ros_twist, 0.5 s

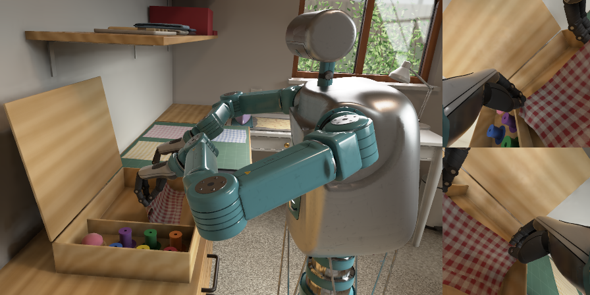R 557 -95 90, 25 0 -97, 97 1 25, 0, tips 16 42 122, 23 53 124, 5 52 123. L 555 97 91, 26 0 -97, -97 -1 -26, 0, tips 15 -43 124, 25 -47 125, 6 -44 124. Base. Camera 306 897 532, 6 -94 -32, -100 -8 4

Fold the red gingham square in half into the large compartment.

right_twist: {linear: {x: 0.080, y: 0.001, z: -0.063}, angular: {x: 0.00, y: 0.00, z: 0.00}}
right_gripper: {position: 0.000}
right_thumb: {thumb_x: 0.000, thumb_y: 0.000, thumb_z: 0.000}
right_index: {index_x: 0.000, index_y: 0.000, index_z: 0.000}
right_middle: {middle_x: 0.000, middle_y: 0.000, middle_z: 0.000}
left_twist: {linear: {x: 0.081, y: 0.001, z: -0.062}, angular: {x: 0.00, y: 0.00, z: 0.00}}
left_gripper: {position: 0.000}
left_thumb: {thumb_x: 0.000, thumb_y: 0.000, thumb_z: 0.000}
left_index: {index_x: 0.000, index_y: 0.000, index_z: 0.000}
left_middle: {middle_x: 0.000, middle_y: 0.000, middle_z: 0.000}
cmd_vel: {linear: {x: 0.000, y: 0.000}, angular: {z: 0.000}}
